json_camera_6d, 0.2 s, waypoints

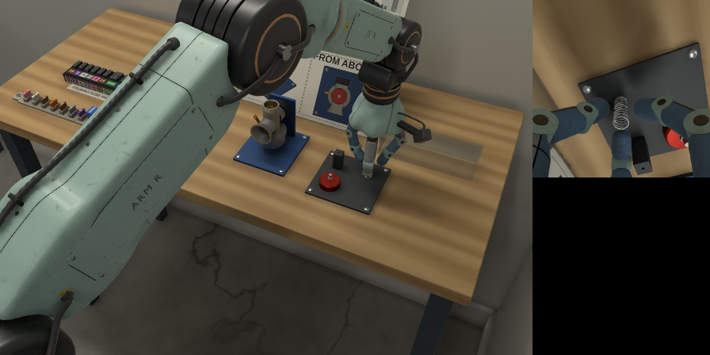R 190 -30 996, 3 70 71, -97 18 -14, 26, tips 0 -20 147, 18 11 146, -18 11 147. Base. Camera 1556, -3 -70 -71
{"arm": {"position": [0.190, -0.030, 0.996], "rotation": [0.227, 0.691, -0.687, -0.973, 0.183, -0.138], "gripper": 0.026, "thumb": [0.000, -0.020, 0.147], "index": [0.018, 0.011, 0.146], "middle": [-0.018, 0.011, 0.147]}, "base": [0.000, 0.000, 0.000]}

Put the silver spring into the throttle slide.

{"arm": {"position": [0.190, -0.030, 0.996], "rotation": [0.227, 0.691, -0.686, -0.973, 0.183, -0.138], "gripper": 0.017, "thumb": [0.000, -0.014, 0.147], "index": [0.015, 0.009, 0.147], "middle": [-0.014, 0.008, 0.147]}, "base": [0.000, 0.000, 0.000]}
